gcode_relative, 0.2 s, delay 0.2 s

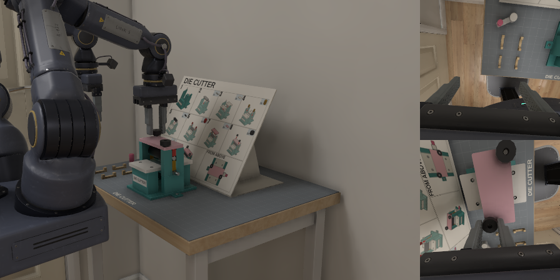R 416 -20 150, 0 0 -100, -98 18 0, 27. L 339 199 170, 0 -1 -100, -10 -99 1, 110. Base. Camera -352 -1029 422, 67 70 -23, 72 -69 1

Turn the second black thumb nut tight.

T1 G91 G1 X0.0 Y0.0 Z0.0 A-0.1 B0.0 C25.7 S43.8
